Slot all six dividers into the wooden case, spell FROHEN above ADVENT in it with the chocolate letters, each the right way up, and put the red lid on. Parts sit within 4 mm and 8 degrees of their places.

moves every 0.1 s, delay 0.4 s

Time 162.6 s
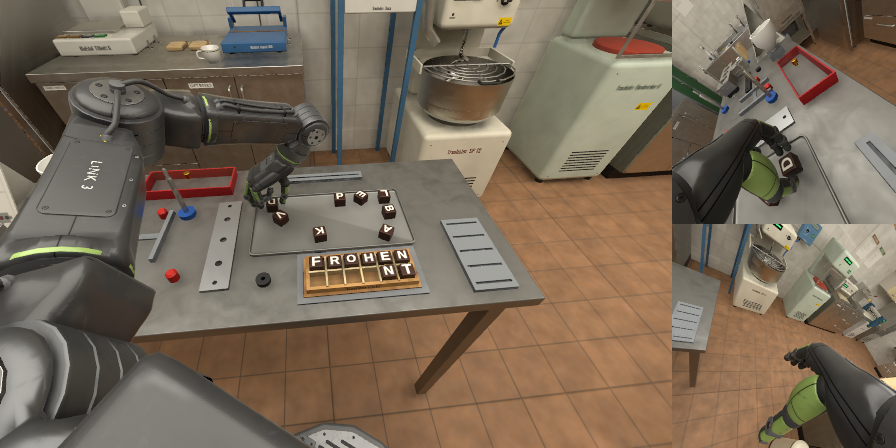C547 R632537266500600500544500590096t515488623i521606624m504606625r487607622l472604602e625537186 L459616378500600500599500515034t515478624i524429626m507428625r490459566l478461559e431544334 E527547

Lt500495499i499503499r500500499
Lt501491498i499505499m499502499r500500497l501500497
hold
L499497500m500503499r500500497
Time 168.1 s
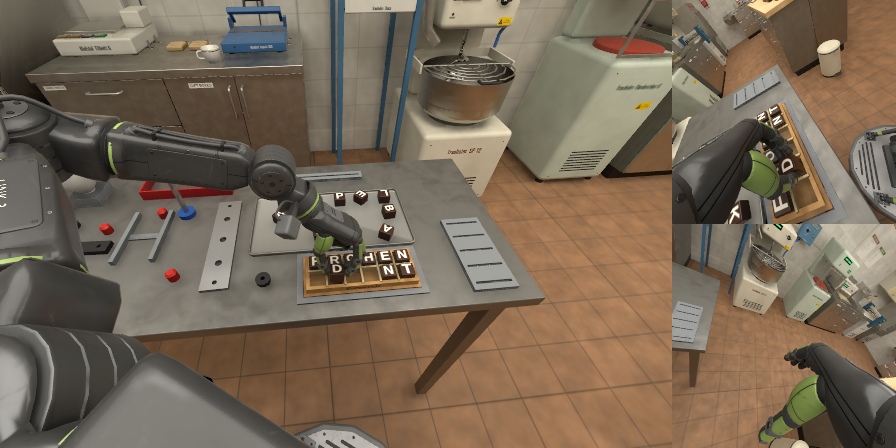C547 R632537267500600500544500590096t515488623i521606624m504606625r487607622l472604602e625537187 L500613326497599485401495486024t515474625i524436626m507435625r490458557l478459552e405545321 E527547

hold
Lt501494499i500503499
Lt500498500i500501500m500501500
Lt500501500i500499500m500499500
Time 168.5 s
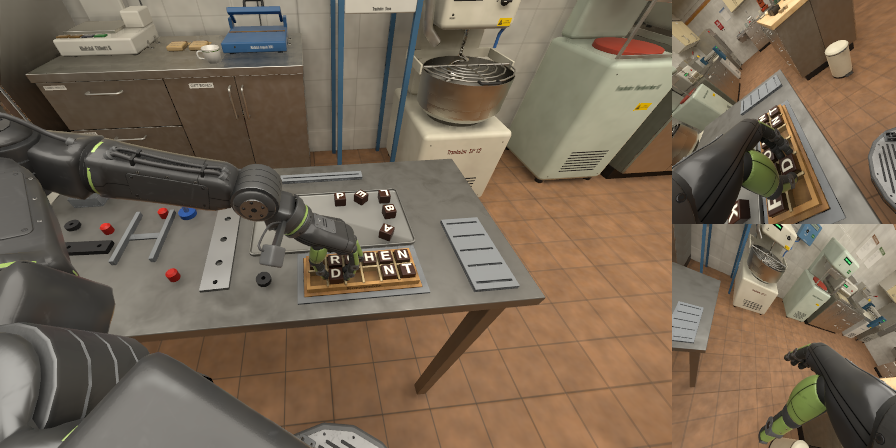C547 R632537267500600500544500590096t515488623i521606624m504606625r487607622l472604602e625537187 L499614325504600496401504486024t515474625i524436626m507435625r490458557l478459552e401547318 E527547

Lt500503500i500497500m500497500
Lt500505500i500495500m500495500
Lt500505500i500492500m500494500r500501504l500501502
Lt500502500i500494500l501503503
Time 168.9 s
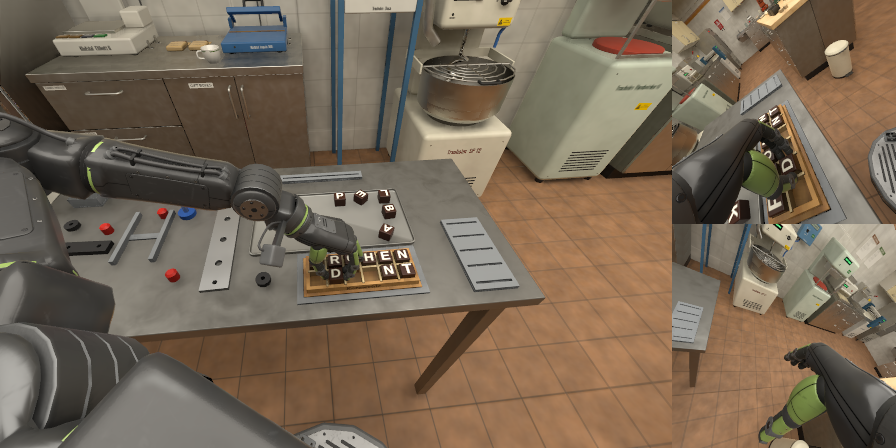C547 R632537267500600500544500590096t515488623i521606624m504606625r487607622l472604602e625537187 L499614325504600495401504486025t515475625i524436626m507434626r490458557l478459552e401547318 E527547

Li500497500l501503504
Lt501499500r500500502l501502503
Lr500500502l500500502
Lr500500502l500500502
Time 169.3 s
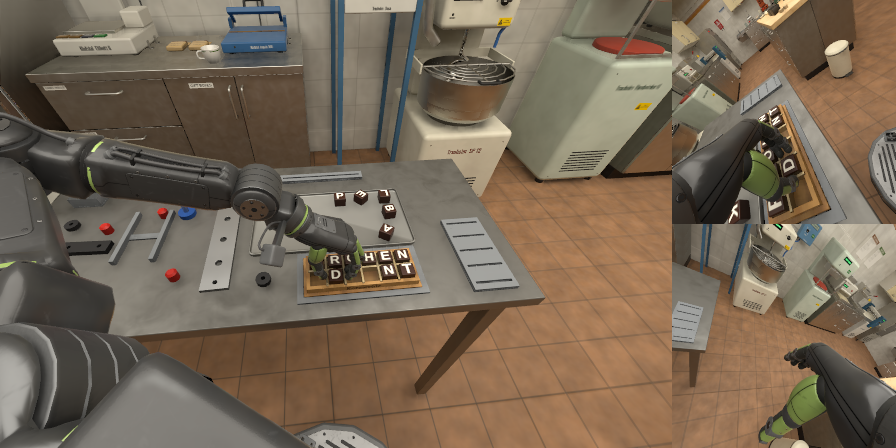C547 R632537267500600500544500590096t515488623i521606624m504606625r487607622l472604602e625537187 L499614325504600495401504486035t514480625i524430626m507429626r490458558l478459552e401547318 E527547

Lr500500502
L499498499r500500502l501500502
L499496499r500500502
L499494500l500499501
L498488500
